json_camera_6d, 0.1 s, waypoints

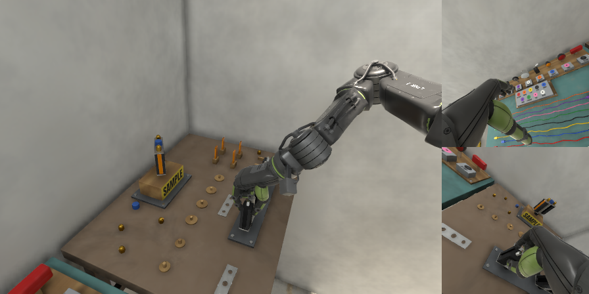R 65 151 625, -4 85 53, -92 -24 31, 10, tips 16 29 124, 15 63 125, 7 45 62, -10 43 56, -22 42 51. L -141 224 -57, -3 85 52, 99 10 -11, 96, tips 15 12 123, 21 -106 124, 4 -106 125, -13 -107 122, -28 -104 102. Base. Camera 547, 3 -85 -52
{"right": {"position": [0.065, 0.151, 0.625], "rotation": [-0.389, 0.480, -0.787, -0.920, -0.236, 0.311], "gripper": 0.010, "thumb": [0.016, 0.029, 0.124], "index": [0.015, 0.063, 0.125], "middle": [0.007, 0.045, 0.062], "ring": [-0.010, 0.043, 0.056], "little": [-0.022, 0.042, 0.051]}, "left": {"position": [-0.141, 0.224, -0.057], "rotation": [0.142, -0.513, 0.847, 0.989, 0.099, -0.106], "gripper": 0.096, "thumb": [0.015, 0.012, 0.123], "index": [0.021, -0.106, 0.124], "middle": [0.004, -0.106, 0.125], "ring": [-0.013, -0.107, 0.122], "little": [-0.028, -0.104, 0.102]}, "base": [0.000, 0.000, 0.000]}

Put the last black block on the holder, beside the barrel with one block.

{"right": {"position": [0.065, 0.151, 0.625], "rotation": [-0.387, 0.479, -0.788, -0.921, -0.235, 0.310], "gripper": 0.000, "thumb": [0.016, 0.034, 0.122], "index": [0.016, 0.057, 0.124], "middle": [0.007, 0.044, 0.063], "ring": [-0.011, 0.042, 0.056], "little": [-0.021, 0.041, 0.052]}, "left": {"position": [-0.140, 0.223, -0.057], "rotation": [0.142, -0.513, 0.847, 0.989, 0.100, -0.105], "gripper": 0.096, "thumb": [0.015, 0.012, 0.123], "index": [0.021, -0.106, 0.124], "middle": [0.004, -0.106, 0.125], "ring": [-0.013, -0.107, 0.122], "little": [-0.028, -0.104, 0.102]}, "base": [0.000, 0.000, 0.000]}
